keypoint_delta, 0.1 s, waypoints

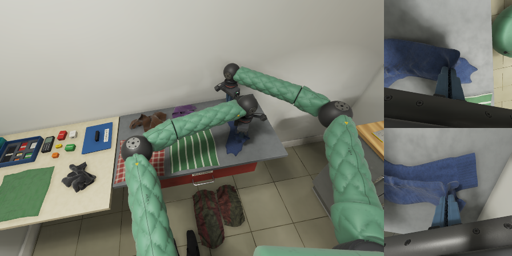R 163 807 896, -1 100 1, -60 -1 80, 3. L 198 809 637, 0 100 0, -31 0 -95, 3. Base. Camera 1645, -6 75 65, 100 7 0

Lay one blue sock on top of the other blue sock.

R481515501497500504502500496 L482515491503499506500499497 B500499500
